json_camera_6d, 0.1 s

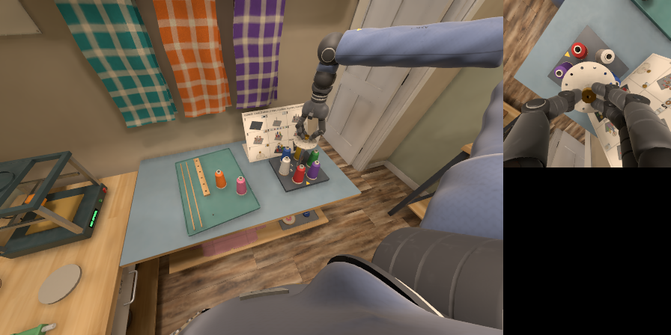R 275 -157 820, 0 68 73, -83 -40 38, 14, tips 0 -19 176, 15 16 177, -15 17 177. Base. Camera 759, 0 -68 -73
{"arm": {"position": [0.275, -0.157, 0.820], "rotation": [-0.557, 0.607, -0.567, -0.831, -0.403, 0.383], "gripper": 0.014, "thumb": [0.000, -0.019, 0.176], "index": [0.015, 0.016, 0.177], "middle": [-0.015, 0.017, 0.177]}, "base": [0.000, 0.000, 0.000]}

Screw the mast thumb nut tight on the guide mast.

{"arm": {"position": [0.274, -0.158, 0.820], "rotation": [-0.654, 0.552, -0.518, -0.757, -0.474, 0.450], "gripper": 0.000, "thumb": [0.000, 0.002, 0.167], "index": [0.015, 0.003, 0.172], "middle": [-0.015, 0.006, 0.173]}, "base": [0.000, 0.000, 0.000]}
